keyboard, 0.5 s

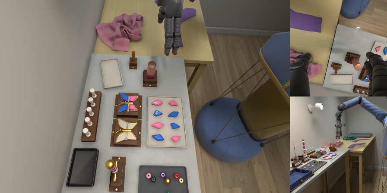R 109 465 554, 0 100 0, 18 0 -98, 152, tips 0 -92 177, 15 90 178, -15 90 178. Camera 637, 5 87 49, 100 -6 0

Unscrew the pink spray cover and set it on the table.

> a10 f4 s27 e17 x19 thumb 0 14 -1 index 0 -14 -1 middle 0 -14 -1
